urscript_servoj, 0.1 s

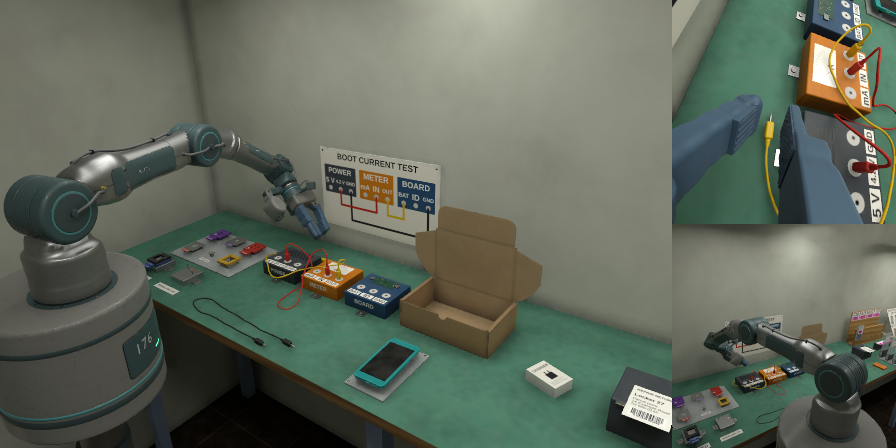R joints -68 81 41 -44 82 -61, 449 574 951, 55 -49 -68, -60 -80 9, 22. Torso joints 334. Base. Camera 710 -890 1606, -13 91 -39, 99 11 -6
servoj([-1.1853, 1.4115, 0.7129, -0.7756, 1.4238, -1.0661])
rq_move(192)
set_torso([0.334])
set_base([0.000, 0.000, 0.0000])

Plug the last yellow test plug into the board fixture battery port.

servoj([-1.2016, 1.5005, 0.6607, -0.8494, 1.4191, -1.1487])
set_base([0.000, 0.000, 0.0001])
